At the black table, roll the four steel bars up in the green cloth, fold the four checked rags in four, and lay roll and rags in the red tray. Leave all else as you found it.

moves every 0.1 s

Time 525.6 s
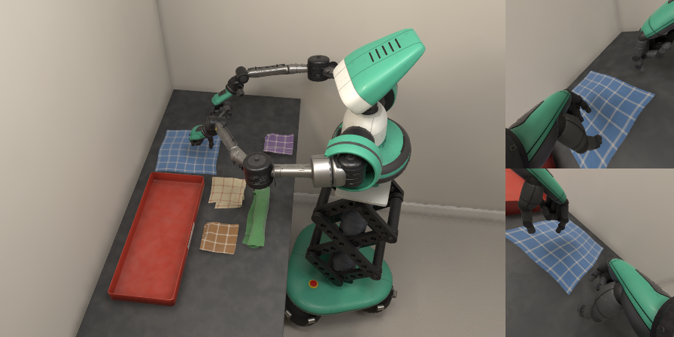C548 R458831628503599487400501490032t515515624i515579626m506544574r490540566l479539559e564780646 L442830584508599512588498453031t515485625i515421626m506457575r490459566l478461559e499771491

R464505524498520501500t500499500i500501500 L474504502501484500500t500501500i500499500
R466504522498518500500 L476504501501485500500
R470502520499516500500 L479502501501487500500
R478501514499512500500 L484502500501490500500
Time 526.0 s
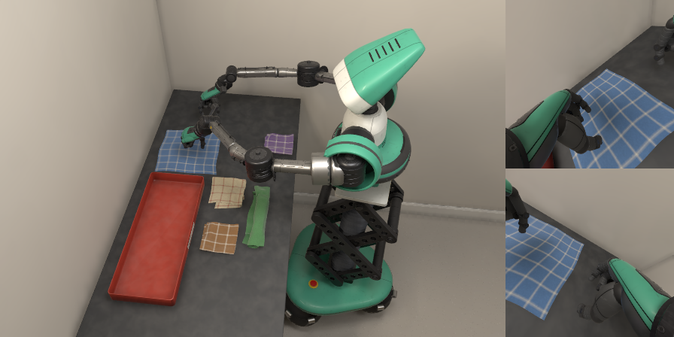C548 R444833637500598483401502515033t515514624i515580626m506544574r490540566l479539559e552779634 L432832584507599515596498472033t514486625i515420626m506457575r490459566l478461559e501773500

R486501509500508501500 L490500501501494500500
R493500504 L496500501500497501500
L499499500500499501500
hold
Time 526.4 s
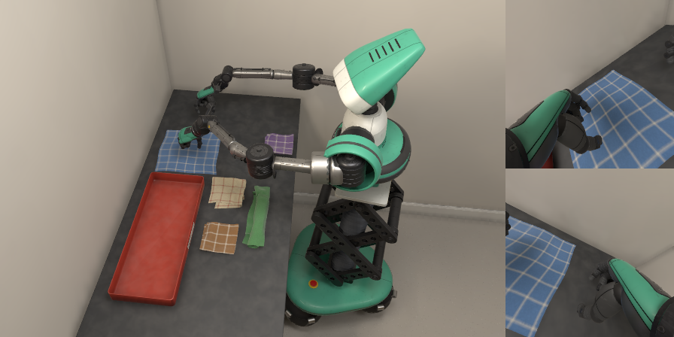C548 R441833639498598482403502522033t515514624i515580626m506544574r490540566l479539559e548778629 L429832585505599516597498478033t514486625i515420626m506457575r490459566l478461559e502773503

hold
R500500500
hold
hold
B501500505
